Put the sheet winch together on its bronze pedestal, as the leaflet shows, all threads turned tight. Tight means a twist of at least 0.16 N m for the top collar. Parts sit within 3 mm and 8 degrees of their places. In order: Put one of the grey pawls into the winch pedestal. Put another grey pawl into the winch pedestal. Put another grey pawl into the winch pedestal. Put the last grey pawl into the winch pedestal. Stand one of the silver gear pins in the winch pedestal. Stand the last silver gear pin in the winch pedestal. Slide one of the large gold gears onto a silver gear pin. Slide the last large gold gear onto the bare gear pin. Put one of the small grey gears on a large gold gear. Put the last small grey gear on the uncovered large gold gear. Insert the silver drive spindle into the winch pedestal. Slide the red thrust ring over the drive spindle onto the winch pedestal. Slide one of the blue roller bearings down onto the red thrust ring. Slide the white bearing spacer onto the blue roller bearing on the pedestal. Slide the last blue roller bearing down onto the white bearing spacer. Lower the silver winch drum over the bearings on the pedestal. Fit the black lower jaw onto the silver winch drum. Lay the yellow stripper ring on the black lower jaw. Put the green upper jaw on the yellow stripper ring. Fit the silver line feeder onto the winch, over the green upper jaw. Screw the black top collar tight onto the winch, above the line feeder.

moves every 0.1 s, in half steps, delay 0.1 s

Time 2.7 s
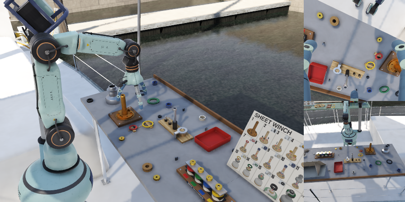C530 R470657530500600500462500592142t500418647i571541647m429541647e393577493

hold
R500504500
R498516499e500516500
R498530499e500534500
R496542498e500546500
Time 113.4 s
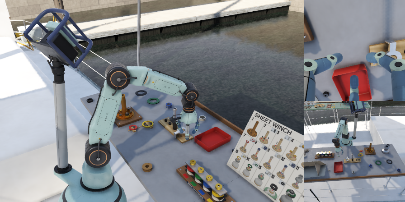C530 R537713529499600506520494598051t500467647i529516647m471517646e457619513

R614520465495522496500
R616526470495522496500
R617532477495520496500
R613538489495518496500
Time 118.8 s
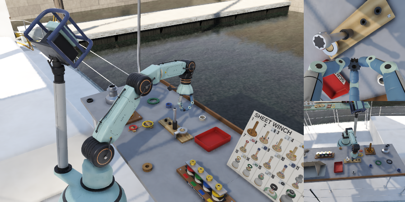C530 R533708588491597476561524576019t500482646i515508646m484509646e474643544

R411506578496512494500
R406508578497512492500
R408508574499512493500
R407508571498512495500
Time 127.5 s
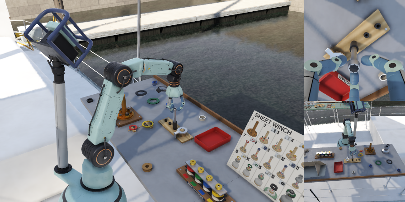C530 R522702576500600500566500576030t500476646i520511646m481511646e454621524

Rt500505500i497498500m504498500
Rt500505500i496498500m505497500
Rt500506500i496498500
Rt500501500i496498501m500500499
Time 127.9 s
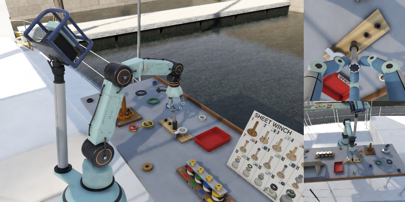C530 R522702576500600500566500576021t500481647i517510646m485509647e454621524

Rt500504498i496497498m506496497
Rt500512494i486491492m517490491
Rt500517491i482489488m521487487
Rt500516492m520488488
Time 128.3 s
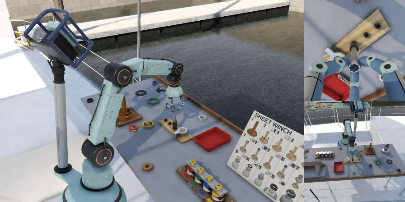C530 R522702576500600500566500576018t500482647i515508646m486509647e454621524

R500496500i482491489
R498480499
R498460499m519488488
R500444500
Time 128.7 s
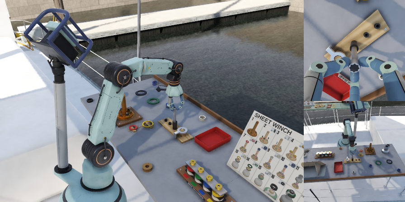C530 R521699576500600500566500576018t500483646i515508646m486509646e454621524

R496436503t500516492i482490489m520487488
R485426508t500518490i479488486m522486485
R468418516500498500500t500520489i477487484m524484483
R448414526t500521488i476487483m526484481
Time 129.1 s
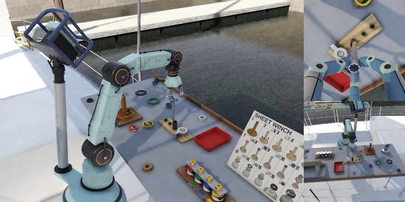C530 R519684578500600500565500576017t500483646i514508646m486509646e452620522

R433414535m526484482
R424418540
R419422542
R413430545501500503500
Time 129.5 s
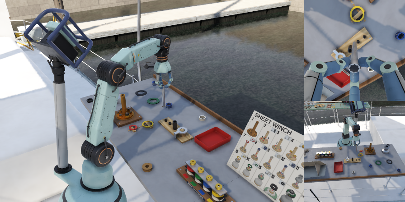C530 R505666586501600500565500576017t500483646i514508646m486509646e447618522

R408442550
R403464552
R399482555
R397496556
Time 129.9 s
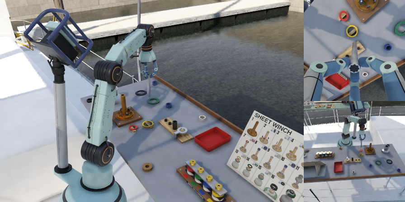C530 R484655597501600500565500576017t500483646i514508646m486509646e443617523

R397506556m525483482
R396512557
R396514557
R407516552
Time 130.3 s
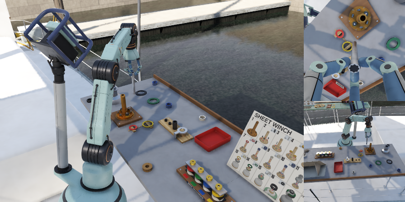C530 R461656609501600500565500576017t500483646i514508645m486509646e439618528

R420516544
R444512531
R464508521
R482504511501500503500
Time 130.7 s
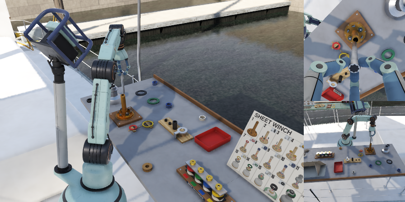C530 R445659618501600500565500576017t500483646i514508645m486508646e436620534

hold
R500498500502500501500
hold
hold
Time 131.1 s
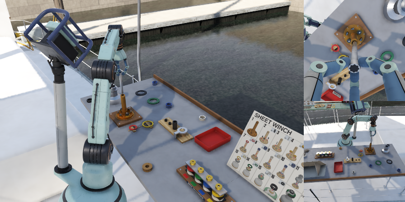C530 R444660619500600501565500576017t500483646i514508645m486508646e436621535

hold
hold
R498508499498500499500
R496514500495500496500
R496516503
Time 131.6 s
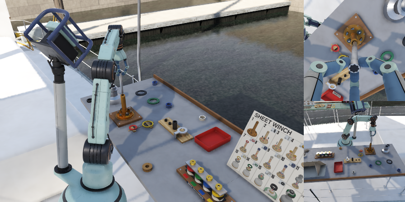C530 R444660619500600500565500576017t500483646i514508645m486508646e436621535

R499516502
R503526499
R501540498
R500554500
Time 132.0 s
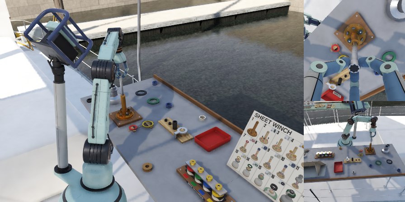C530 R444665619502600499565500576017t500483646i514508645m486508646e435621535

R499562502t499520489m525482481
R499568502
R498568499
R498566499
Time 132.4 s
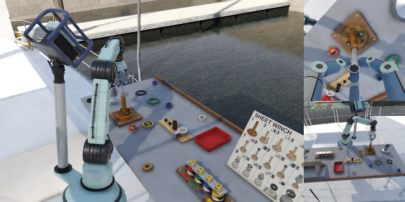C530 R444677619502600498565500576017t500483646i514508645m486508646e436620533

R500560500
R500546500
R500530500
R500514500
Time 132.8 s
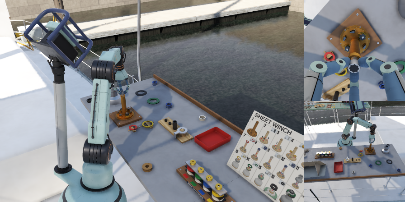C530 R443692619502600498565500576017t500483646i514508645m486508646e436620533

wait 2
Rt499516492i482490489m520487487
Rt500505498i494496497m507495497
Rt500499500i501500500m499500500
Rt500497500i502502500m497501500
Rt500496500i503502500m497502500
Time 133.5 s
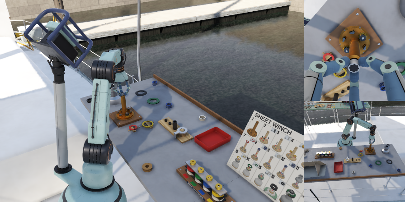C530 R443694619502600499565500576020t500482647i515509646m485509647e436620533

hold
Rm497502500
Ri502501500
hold
Rt500499500
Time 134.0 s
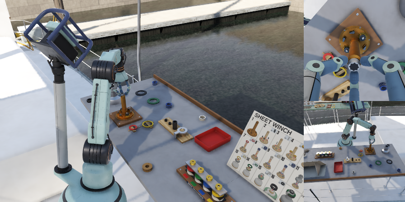C530 R443694619502600499565500576028t500478647i518511646m480511647e436620533

Ri501500501
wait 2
R508484497502506501500t500489500i510506500m490506500
R518470491503512504500t500477500i521512500m480512500
R535478481501524503500t500479500
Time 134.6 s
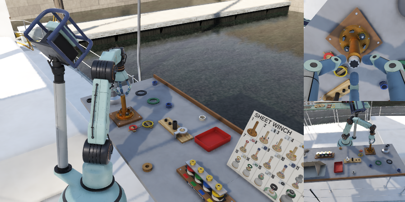C530 R445691619501600499567500574042t500470647i524514647m475514647e436620533

R548500472498532504500m488507499
R544528463496528503500
R532550455497520501500
R520574443499514497500
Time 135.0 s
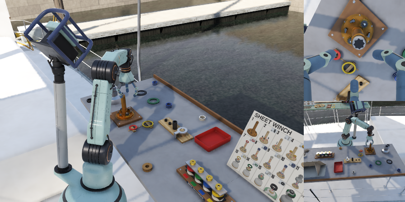C530 R453694612498600499581502559077t500453647i540523647m460523646e438618528

R516592432499512497500
R513596429501510498500
R511598428501508498500
R509588434501508498500
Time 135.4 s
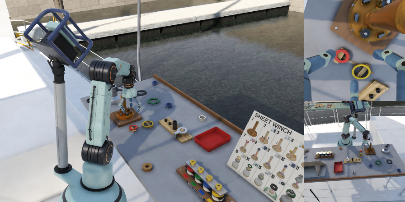C530 R457714597499600499585501552078t500453647i540523647m459523646e438616521

R507578443
R504558458502504501500
R502538472
R500518485501502498500
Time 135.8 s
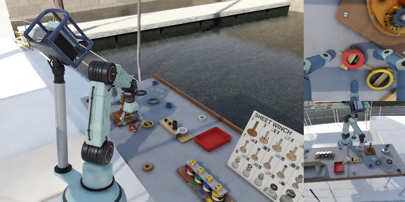C530 R458729586499600500587501548078t500453647i540523647m459523646e438615518

hold
R500500500
hold
R499502502t500505500i496497500m504498500
R500512504
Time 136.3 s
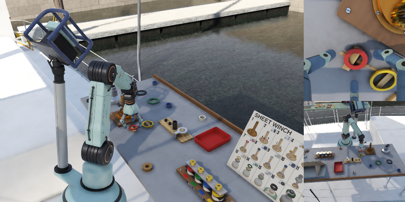C530 R458730585500600500588500548078t500453647i540523647m459523646e438615517

R501520507499498502500t500505500i495497500m504498500
R502522505t500503499i497498499m503498500
R501520503500500500500t500510498i488493497m512493498
Rt500504499i495497499m504497499
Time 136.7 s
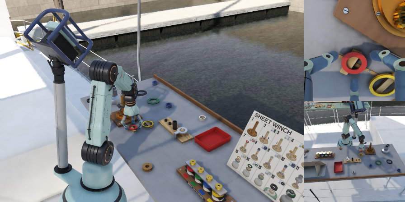C530 R458734586499600500587501549067t500459647i536520647m463521646e439616521

R500504500t500498501i502502501m499501501
Rt500495501m495503501
hold
Rt500505500i496497500m504498500
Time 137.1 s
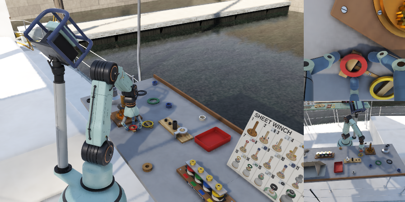C530 R458735586500600500587500549062t500461647i533519647m466520646e439616522

Rt500505500i496497500m504498500
R500502500t500505500i496497500m504498500
Rt500505500i495497500m504497500
Rt500505500m504497500
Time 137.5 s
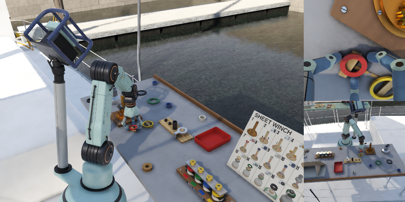C530 R458735586500600500587500549055t500465646i531517647m469518646e439616522

Rt500499500i495498500m504498500
Rt500499500i495497500m500500501
Rt500505499i496498499m504498499
Rt500509498i492496497m508495497
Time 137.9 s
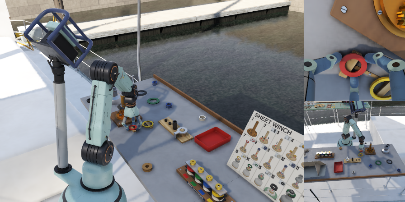C530 R458736586500600500587500549050t500465647i527515647m471516647e439616522

Rt500512497i489494495m512493495
Rm511494496
R502496501
R501480503m510495497
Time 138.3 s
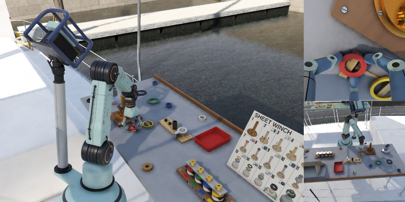C530 R458735586500600500587501549047t500466647i525514646m473515646e439616522

R499458506
R493434519500502500500
R489416533
R487406542499502502500
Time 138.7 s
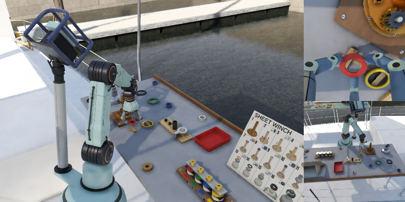C530 R458727588500600500588500548046t500467647i525515646m473516646e438615518

R485406546498502504500
R483402551500502504500
R483408551500502504500
R483414551
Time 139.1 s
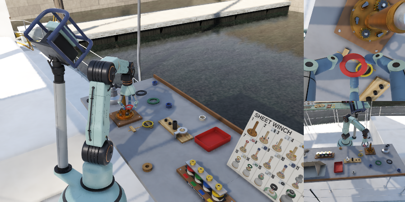C530 R454703599498600500588502547046t500467647i525515646m473516646e437615517

R482426549499502502500
R482446544
R481468540500500500500
R476492542501498498500i490493496m511495497
